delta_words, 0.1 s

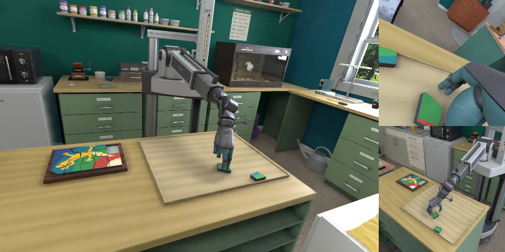R 185 441 728, -1 100 1, -9 0 -100, 64, tips 15 8 122, 24 87 123, 6 87 124, -8 31 78, -18 32 70. Base. Camera 490, 4 38 92, 100 -9 0

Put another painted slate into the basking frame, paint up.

R right 1 down 5 tipaway 0 close 1t501499500i500500500m500500500r500500499l500500500 B500500500
